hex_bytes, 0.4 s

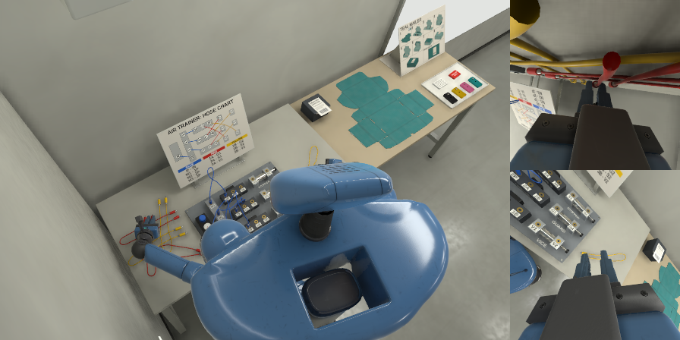R 316 1331 839, -47 74 48, 10 -50 86, 22. L -418 1560 703, -5 55 84, -100 0 -6, 12. Base. Camera 1586, 3 85 53, 100 -4 0

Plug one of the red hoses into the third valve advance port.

800800800800800800C3C62F8145E57A498DA19FF7800800800
